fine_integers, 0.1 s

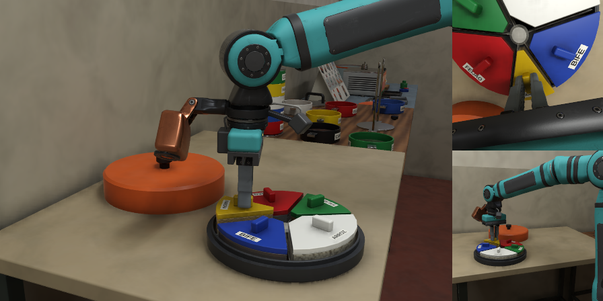R 542 355 73, 1 0 -100, -38 93 0, 11. Camera 221 979 354, 48 -83 -28, -87 -50 1
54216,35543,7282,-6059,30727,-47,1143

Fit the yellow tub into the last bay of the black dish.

54212,35538,6169,-6058,30711,-44,668
